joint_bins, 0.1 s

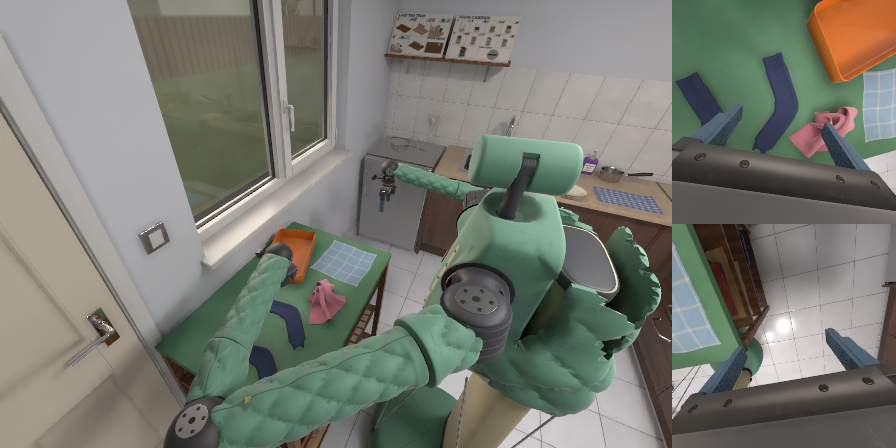R joints -20 65 25 119 70 -104 16, 513 -636 980, 0 0 -100, 0 -100 0, 110. L joints 82 50 -92 123 69 -70 53, 676 122 1003, 25 -21 -94, -41 -91 9, 110. Torso joints 750. Base. Camera 178 721 1824, 34 -74 -58, -90 -43 2

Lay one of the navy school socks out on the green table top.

128 128 128 128 128 128 128 255 125 128 127 129 131 119 131 255 127 128 128 128
